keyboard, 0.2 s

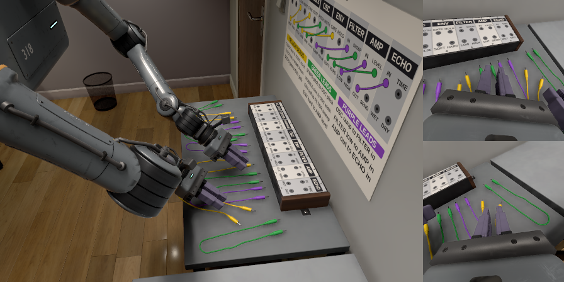R -11 673 558, 81 50 -31, -36 0 -93, 16. L 63 654 692, 76 59 -28, -35 0 -94, 16. Base. Camera 729, -3 63 78, 100 5 0

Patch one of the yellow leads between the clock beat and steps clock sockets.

R> f9
